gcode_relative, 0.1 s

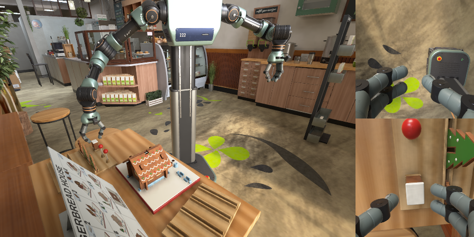R 271 -614 87, 3 -7 -100, 48 -88 8, 40, tips 0 -29 146, 12 28 147, -12 28 147. L 350 380 332, 0 0 -100, -1 -100 0, 17, tips 0 18 146, 12 -17 147, -12 -17 146. Base. Camera 1146 -394 546, -88 24 -42, 27 96 -2

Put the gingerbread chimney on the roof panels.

T1 G91 G1 X-0.6 Y-0.3 Z-1.9 A0.0 B0.0 C0.0 S40.2
T2 G91 G1 X0.0 Y0.0 Z0.0 A0.0 B0.0 C0.0 S18.1
